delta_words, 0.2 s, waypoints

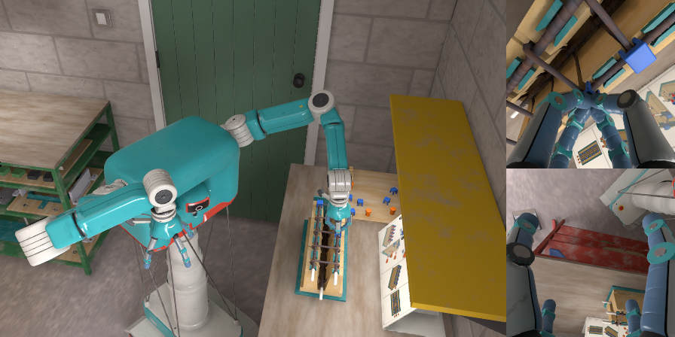R -207 919 811, 0 100 1, 68 -1 73, 126, tips 0 -73 123, 72 0 123, 0 72 123, -72 0 123. L 306 1131 1094, 11 99 -2, 18 0 98, 0, tips 0 7 120, 6 0 120, 0 -6 120, -6 0 120. Base. Camera 1287, 1 62 78, 100 -1 0

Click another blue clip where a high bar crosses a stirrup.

R right 2 near 2 tipaway 0r500500500 L up 2 near 2 tipaway 0 open 3t500506501i506500501m500494500r494500500 B500500500
